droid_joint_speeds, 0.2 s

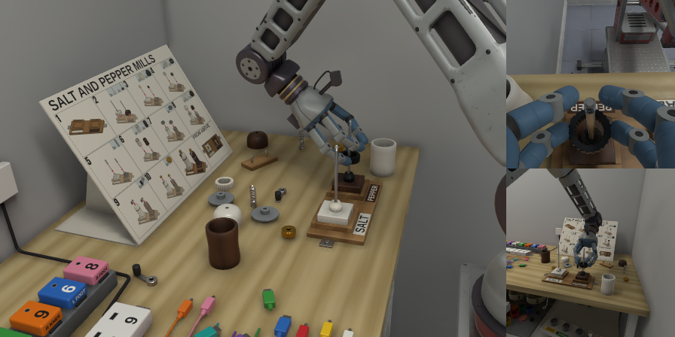R joints 33 39 97 -23 87 -113, 604 -316 955, -73 0 -68, -1 100 1, 16, tips 19 -17 146, 18 15 145, -18 24 147, -18 -27 147. Torso joints 381. Base. Camera 435 616 1376, 34 -83 -44, -93 -36 -6

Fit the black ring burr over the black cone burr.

[0.00, 0.09, 0.02, -0.01, -0.10, 0.04, 1.00, 0.000, 0.061, -0.023, 0.000, -0.087, -0.035, 0.000, -0.087, -0.038, 0.000, 0.087, -0.034, 0.000, 0.000, 0.000, 0.00]
